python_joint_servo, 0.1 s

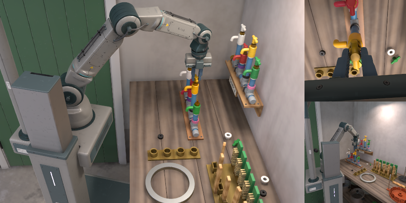R joints 76 33 22 87 -13 63 -67, 333 -486 1023, 0 -1 -100, 28 -96 1, 19. Torso joints 523. Base. Camera -893 -564 1898, 75 17 -64, 23 -97 1
arm.servo_j([1.324, 0.574, 0.388, 1.515, -0.235, 1.092, -1.171])
arm.gripper.move(0.019)
torso.move(0.523)
base.move(0.000, 0.000, 0.000)

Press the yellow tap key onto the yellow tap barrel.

arm.servo_j([1.324, 0.575, 0.388, 1.515, -0.233, 1.094, -1.172])
arm.gripper.move(0.033)
